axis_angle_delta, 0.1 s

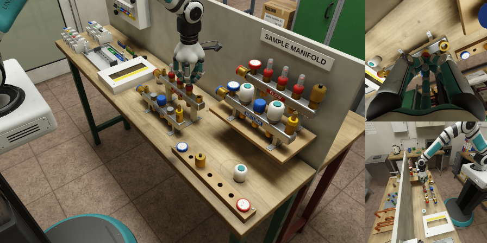R 637 -78 186, 0 0 -100, -99 -10 0, 10, tips 0 -14 146, 11 -4 145, 7 10 145, -8 11 146, -14 -5 146. Base. Camera 93 -744 768, 45 59 -68, 78 -62 -2

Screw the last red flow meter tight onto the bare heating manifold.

position: -0.1 0.0 0.1; rotation: -0.13 0.35 -0.93 0.3; gripper: 0.0; thumb: 0.0 0.7 -0.4; index: -0.8 0.4 -0.5; middle: -0.7 -0.5 -0.5; ring: 0.2 -1.0 -0.5; little: 1.1 0.1 -0.6
base: 0.0 0.0 0.0
